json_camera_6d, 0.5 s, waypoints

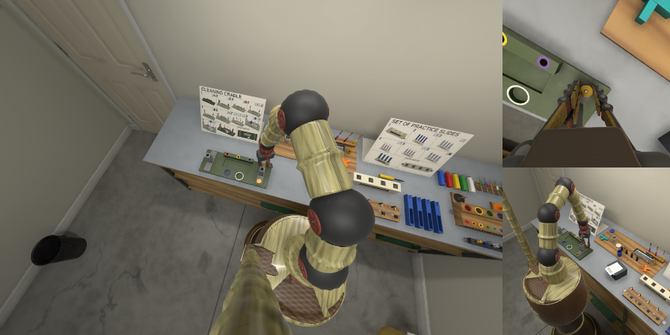R 78 -15 1056, 0 39 92, 95 -28 12, 26. Base. Camera 1016, 0 -39 -92
{"arm": {"position": [0.078, -0.015, 1.056], "rotation": [-0.303, -0.879, 0.369, 0.953, -0.280, 0.116], "gripper": 0.026}, "base": [0.000, 0.000, 0.000]}

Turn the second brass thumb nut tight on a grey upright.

{"arm": {"position": [0.078, -0.015, 1.056], "rotation": [-0.097, -0.918, 0.385, 0.995, -0.087, 0.042], "gripper": 0.000}, "base": [0.000, 0.000, 0.000]}
